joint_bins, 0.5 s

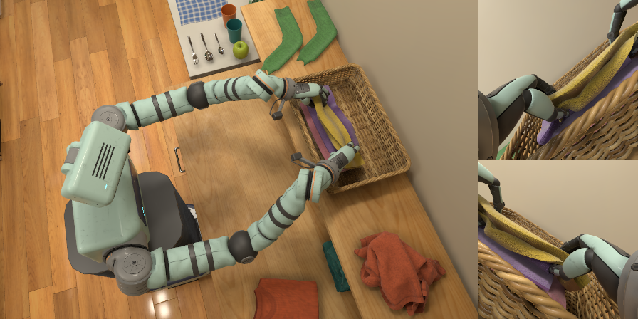R joints 81 19 0 69 54 -84 41, 717 -92 1234, 42 39 -82, 86 11 50, 6, tips 12 33 103, 18 53 105, 4 51 105. L joints 86 26 -22 72 51 -86 61, 709 68 1235, 49 -20 -85, -86 5 -50, 9, tips 11 -26 105, 17 -47 105, 3 -49 105. Torso joints 248. Base. Camera 353 -390 2130, 8 37 -93, 96 -28 -4

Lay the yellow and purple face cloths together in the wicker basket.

133 128 128 119 127 134 123 120 126 102 134 128 145 132 128 141 130 133 127 127 117 126 136 122 122 127 156 135 129 105 132 128 111 130 128 128 128 128
